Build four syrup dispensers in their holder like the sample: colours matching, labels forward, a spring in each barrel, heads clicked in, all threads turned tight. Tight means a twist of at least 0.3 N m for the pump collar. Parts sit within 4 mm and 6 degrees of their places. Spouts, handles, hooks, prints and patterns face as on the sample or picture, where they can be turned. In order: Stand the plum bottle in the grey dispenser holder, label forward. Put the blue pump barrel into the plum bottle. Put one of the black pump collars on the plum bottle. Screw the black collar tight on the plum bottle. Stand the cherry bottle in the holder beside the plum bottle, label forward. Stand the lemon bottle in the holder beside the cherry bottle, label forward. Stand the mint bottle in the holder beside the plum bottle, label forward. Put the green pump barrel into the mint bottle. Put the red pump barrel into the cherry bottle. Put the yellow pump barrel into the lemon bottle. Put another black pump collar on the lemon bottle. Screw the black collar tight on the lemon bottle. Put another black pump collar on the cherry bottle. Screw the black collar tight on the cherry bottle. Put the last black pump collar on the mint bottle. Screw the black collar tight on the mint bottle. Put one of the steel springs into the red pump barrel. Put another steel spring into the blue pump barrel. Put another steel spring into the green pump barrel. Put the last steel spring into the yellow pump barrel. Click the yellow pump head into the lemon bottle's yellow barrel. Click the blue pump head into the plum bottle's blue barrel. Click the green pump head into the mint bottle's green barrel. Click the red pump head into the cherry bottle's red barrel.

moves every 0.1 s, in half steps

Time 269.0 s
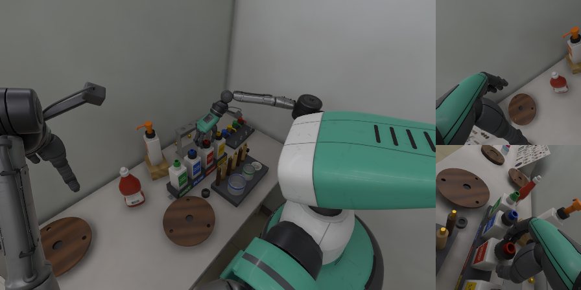C544 R496658415500600500424500435046t515516624i524577626m506578626r490540566l478539560e596613423 L426588314501600500575500433096t515512623i521394624m504394625r487393622l472396602e456607250

R500500498500470502500
hold
hold
hold
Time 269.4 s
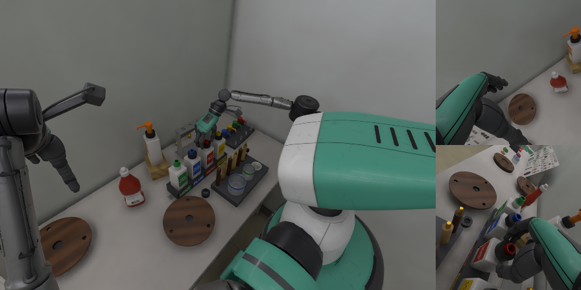C544 R496658415499600500429499429046t515516624i524577626m506578626r490540566l478539560e593614423 L426588313501600500575500433096t515512623i521394624m504394625r487393622l472396602e456607250

hold
Rt500503500i500497500m500497500
R500500500500502500500t500505500i500495500m500495500
R502500500500504500500t500505500i500495500m500494500
R502500500500504500500t500504500i500494500m500494500
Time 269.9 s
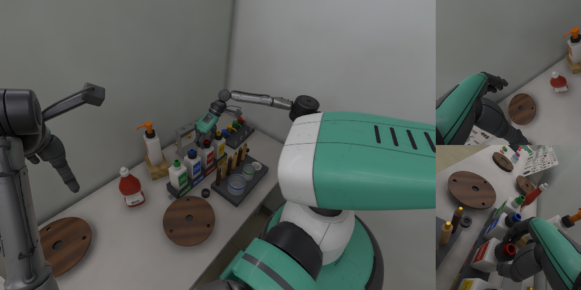C544 R496658415499600500428499430038t515520624i524573626m506573626r490540566l478539560e594614423 L426588313501600500575500433096t515512623i521394624m504394625r487393622l472396602e457607250

R500500500500504500500t500504500i500494500m500494500
R500500500500508498500t500499500i500499500m500499500
R502500500500526498500t500506499i499498499m500498499r500500499l501500499
R502500500502548500500t501513497i499495498m500495497r500500497l501500497
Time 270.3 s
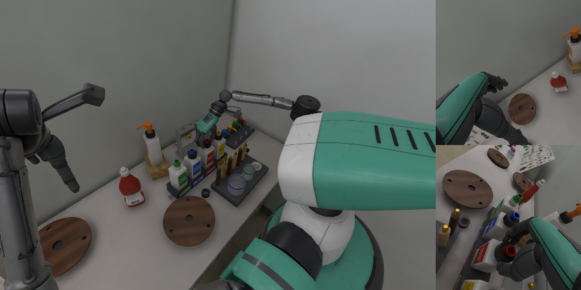C544 R496658415500600500422500437035t515521625i524571626m506571626r490540566l479539559e596614423 L426588313501600500575500433096t515512623i521394624m504394625r487393622l472396602e456607250

R504500499502570502500t502517496i499493498m500492497e549478500
R504498497500586502500r500500497l500500497
R504498497500592500500i499492499m499492498r500500497l500500498
R501498496500592500500r500500497l501500498
